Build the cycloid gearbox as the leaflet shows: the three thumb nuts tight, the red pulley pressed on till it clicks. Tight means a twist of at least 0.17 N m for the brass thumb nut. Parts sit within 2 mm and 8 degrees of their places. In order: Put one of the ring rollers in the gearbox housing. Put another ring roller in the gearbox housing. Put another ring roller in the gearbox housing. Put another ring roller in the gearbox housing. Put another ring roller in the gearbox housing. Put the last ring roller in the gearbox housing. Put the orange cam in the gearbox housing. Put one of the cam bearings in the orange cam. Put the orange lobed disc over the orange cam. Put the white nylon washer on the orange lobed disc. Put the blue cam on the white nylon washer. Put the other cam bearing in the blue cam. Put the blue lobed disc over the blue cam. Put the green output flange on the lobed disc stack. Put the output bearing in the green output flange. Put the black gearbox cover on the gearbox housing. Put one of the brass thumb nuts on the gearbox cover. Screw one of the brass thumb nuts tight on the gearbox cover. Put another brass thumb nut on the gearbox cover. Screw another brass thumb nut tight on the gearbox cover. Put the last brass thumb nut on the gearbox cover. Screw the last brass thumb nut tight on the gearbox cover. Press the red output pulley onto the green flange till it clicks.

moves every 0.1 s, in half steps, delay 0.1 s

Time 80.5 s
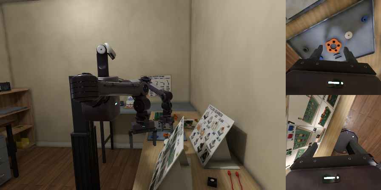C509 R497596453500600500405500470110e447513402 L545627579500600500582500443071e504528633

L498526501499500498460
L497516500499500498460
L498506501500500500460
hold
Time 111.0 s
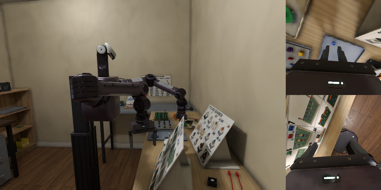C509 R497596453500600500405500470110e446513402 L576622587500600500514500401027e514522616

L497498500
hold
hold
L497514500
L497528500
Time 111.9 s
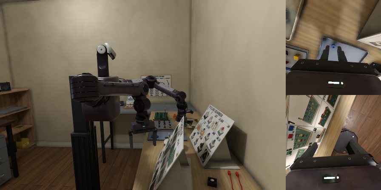C509 R497596453500600500405500470110e446513402 L576629586500600500514500401027e515527615

L497516500
L498506501500500500500
hold
hold
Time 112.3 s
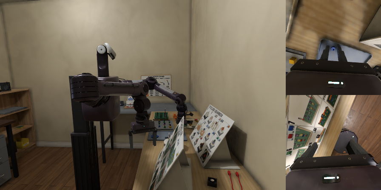C509 R497596453500600500405500470110e446513402 L576633586500600500514500401027e515529614

hold
hold
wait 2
L497476500
L496450498
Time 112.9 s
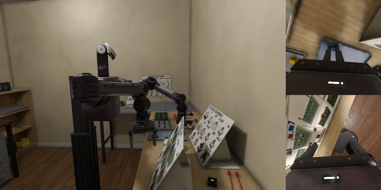C509 R497596453500600500405500470110e446513402 L576633586500600500514500401013e515529614

L493420490500496500500
L484408474500490500500
L470428440500476500500
L455462409498464501500
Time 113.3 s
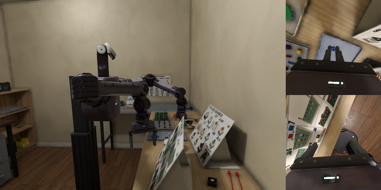C509 R497596453500600500405500470110e446513402 L575617583501600500518500402013e513521617

L451482393498458501500e515498462
L448486389500456500500e517490451
L448484389500458500500e517488444
L448484392498458501500e515484438
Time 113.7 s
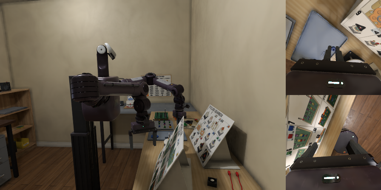C509 R497596453500600500405500470110e446513402 L565612561501600500546500411013e515519611

L446486393498456501500e513484432
L449486397500456500500e511488426
L456488406500462500500e508490428
L462490419498468501500e505496438
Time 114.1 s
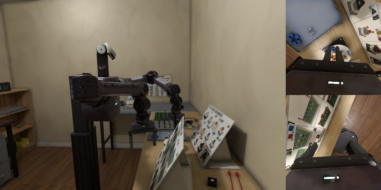C509 R497596453500600500405500470110e446513402 L554608537500600500573500431013e518515597

L471492442498476501500e501494453
L480494465498484501500e497488465
L490496485e498490480
hold
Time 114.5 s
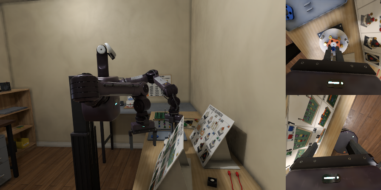C509 R497596453500600500405500470110e447513402 L548607523500600500584500446013e518513587

hold
hold
hold
L498498501
L498508501500498500500
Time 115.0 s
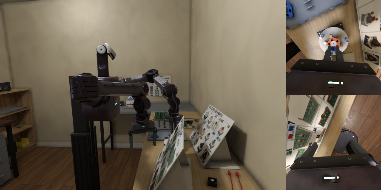C509 R497596453500600500405500470110e447513402 L548607523500600500585500447013e518512586

L498524501500494500500
L498534501499494498500
L498536501500494497500
L498532504
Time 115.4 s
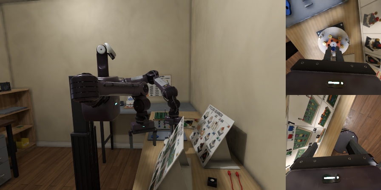C509 R497596453500600500405500470110e447513402 L548612522500600499586500449013e519515586

L497524502500498500500
L498514501
hold
L498502501
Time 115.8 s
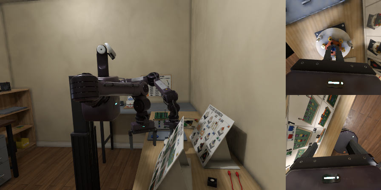C509 R497596453500600500405500470110e447513402 L548617522500600500587500451013e519518585

hold
hold
L498500501499504498500
L498504501499508498514
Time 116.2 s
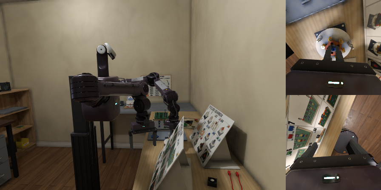C509 R497596453500600500405500470110e447513402 L548618522500600500587500451013e519519585

L498502501500506500509
L498500501
hold
hold
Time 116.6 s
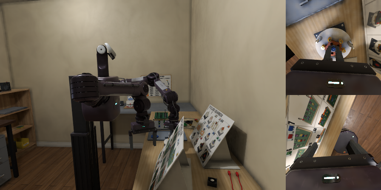C509 R497596453500600500405500470110e447513402 L548618522500600500585500448013e519519584

hold
hold
hold
L498496504
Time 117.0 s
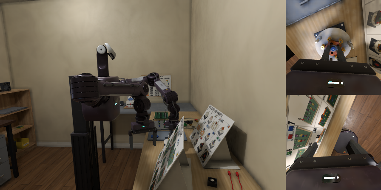C509 R497596453500600500405500470110e447513402 L548618522500600500585500448022e519519584

L498476504
L496454508498500501513
L484440533
L469442564
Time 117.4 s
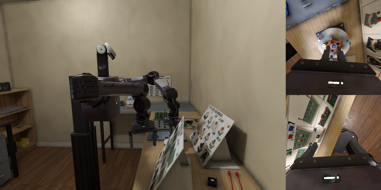C509 R497596453500600500405500470110e447513402 L548612524500600500585500448022e519516586

L459462591e482470589
L452488608e476484601
L449504612e469496605
L449510612e461502601
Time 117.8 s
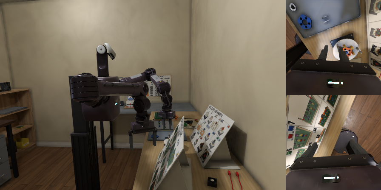C509 R497596453500600500405500470110e447513402 L538605544500600499585499448035e515510606

L448518610
L450528609
L452540605
L453546600
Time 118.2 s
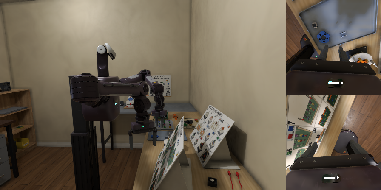C509 R497596453500600500405500470110e446513402 L527610568500600499585499448035e504512629

L456546590
L464540577
L473528556
L483518534
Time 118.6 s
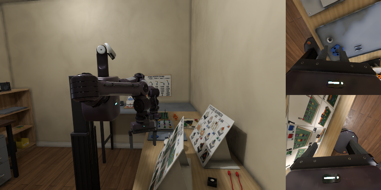C509 R497596454500600500405500470110e447513402 L519620586500600499585500448035e490520645

L492508516e488514511
L496502505
L498498501502500499500
hold
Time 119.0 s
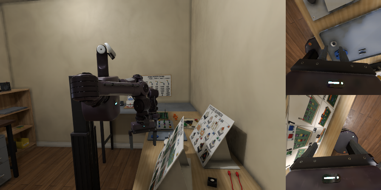C509 R497596453500600500405500470110e447513402 L517622589500600500585500448035e486523649

hold
L500514500
L500530500
L500536500
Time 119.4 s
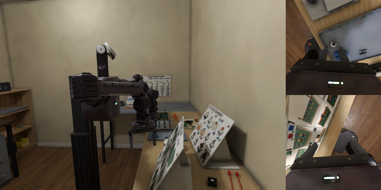C509 R497596453500600500405500470110e447513402 L517624589500600500585500448035e486523649

L500534500e508526497
L500530500
L498524501500500500464
L498514501
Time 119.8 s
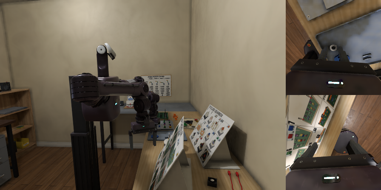C509 R497596453500600500405500470110e447513402 L518631589500600500585500448035e488528648

L498506501
hold
hold
hold
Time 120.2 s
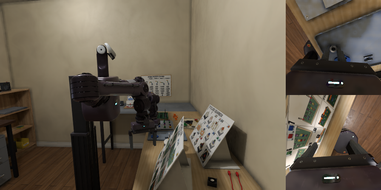C509 R497596453500600500405500470110e447513402 L518633589500600500585500447023e489528647

hold
hold
L497480500
L499456498500502500500
L504438485500520500500
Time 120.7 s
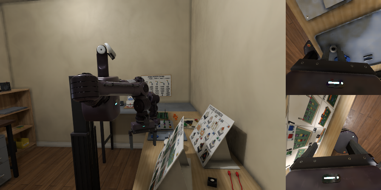C509 R497596453500600500405500470110e447513402 L518631589500600500585500448023e488528648

L512432469500542500500
L518446453500562500500e539468465
L524466444500576500500e551468451
L526478440500580500500
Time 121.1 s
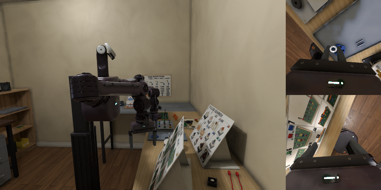C509 R497596453500600500405500470110e447513402 L520618583500600500566499425023e491522645

L525480438500580500500
L523480439500582500500
L524478441499582498500
L524478441499580498500e534474441
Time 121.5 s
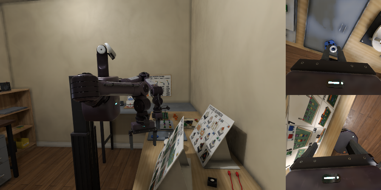C509 R497596453500600500405500470110e447513402 L527614569500600500510500400023e502517633

L524480441500580500500e532470438
L526480443500582500500
L526478440499582498500
L524480441499582498500
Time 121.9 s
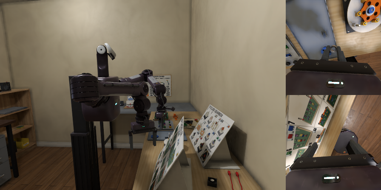C509 R497596453500600500405500470110e447513402 L533609556500600500450500414023e509512620

L526480443500582500500
L526484443500580500500e516478432
L524490441499582498500e512478430
L524496441499582498500
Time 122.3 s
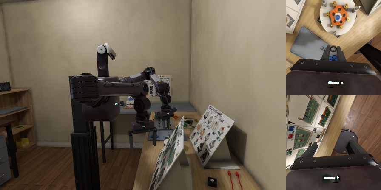C509 R497596453500600500405500470110e447513402 L539605543500600500409500459023e513507606

L526502443500580500500
L524504444500580500500
L523506447499576498500
L517504458499560498500
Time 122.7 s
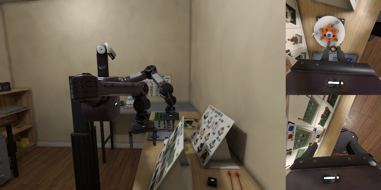C509 R497596453500600500405500470110e447513402 L545606529500600500402500520023e515504591

L510502473500542500500
L505500487500522500500
hold
hold
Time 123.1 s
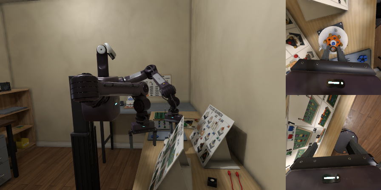C509 R497596453500600500405500470110e447513402 L548607522500600500414500552023e515504582

hold
hold
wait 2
L498500504
hold
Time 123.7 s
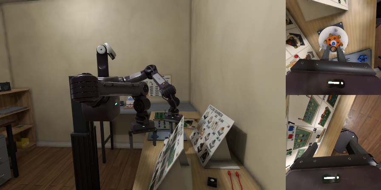C509 R497596453500600500405500470110e447513402 L548607522500600500414500552023e515504582

hold
hold
L497512502506502498500
L498528501513502498500
L497534500516500498500
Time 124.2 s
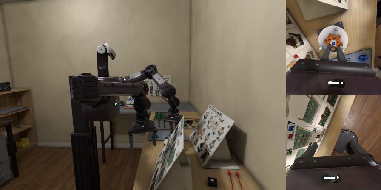C509 R497596453500600500405500470110e447513402 L548608523500600502415499552023e515504581

L497532500513500498500
L498526501
L498518504502500499500
L497510507
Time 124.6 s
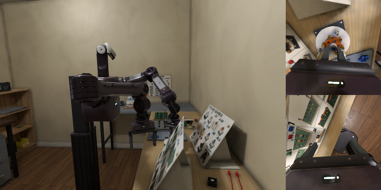C509 R497596453500600500405500470110e447513402 L548615522501599511415495552023e516509572

L499502506
L500500507
L499500508
L499502508496500501500
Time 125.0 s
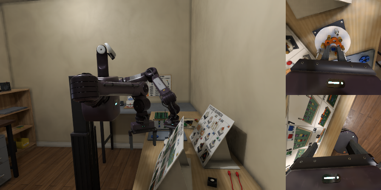C509 R497596453500600500405500470110e447513402 L548616523502599511415495552023e516509573

L499500506491500501500
L498500504487500502500
L498500501484500502500
L498500501488500501500
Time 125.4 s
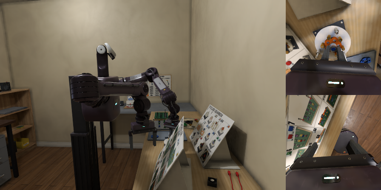C509 R497596453500600500405500470110e447513402 L548617523501600505415498552023e517509578

hold
hold
L498502501
L498506501
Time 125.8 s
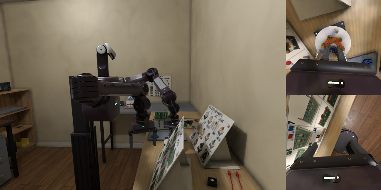C509 R497596453500600500405500470110e447513402 L548617523500600500415500552023e517510581

L497506502
hold
hold
hold
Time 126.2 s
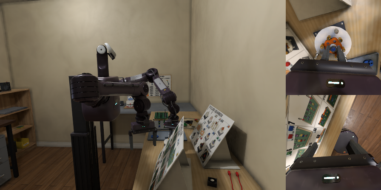C509 R497596453500600500405500470110e447513402 L548618523500600500415500552023e517510581

L498498501500500500514
L498498501500500500508
hold
hold
hold
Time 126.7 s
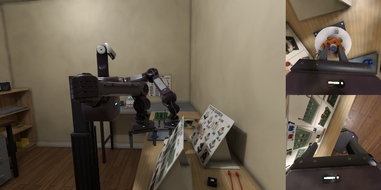C509 R497596453500600500405500470110e447513402 L548618523500600500415500552031e517510581

hold
L500488503
L500468503
L495440506500500500540
L490414514
